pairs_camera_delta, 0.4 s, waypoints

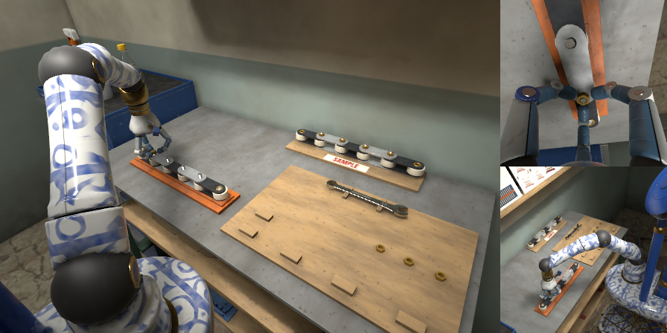R -318 -43 936, 7 81 58, -98 16 -10, 24, tips 0 -20 132, 18 10 132, -17 10 133. Base. Camera 542, -7 -81 -58

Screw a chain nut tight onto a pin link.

position x=+0 y=+0 z=+0 rotation rx=-3.5 ry=-40.1 rz=-28.5 grip=+1 thumb thumb_x=+0 thumb_y=+0 thumb_z=+0 index index_x=+0 index_y=+0 index_z=+0 middle middle_x=+0 middle_y=+0 middle_z=+0 | base forward=+0 left=+0 turn_left=+0.0
